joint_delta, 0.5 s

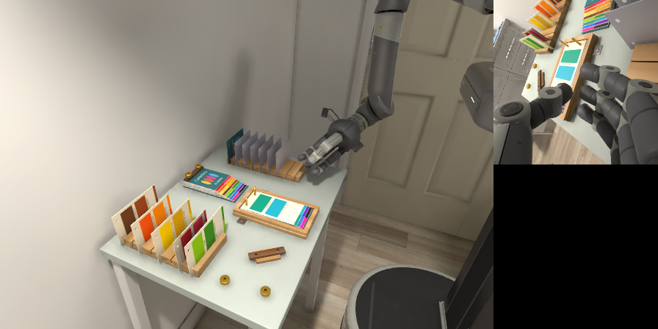R joints 42 68 12 126 83 63 -69, 496 41 99, 55 71 -45, 22 -64 -74, 8, tips 0 -16 176, 30 14 178, 0 15 178, -30 14 178. Torso joints 893. Base. Camera 369 869 599, 32 -79 -53, -93 -37 -1

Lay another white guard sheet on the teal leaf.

R488414466443390447428501t500500500m500501500r500500500 B500500500
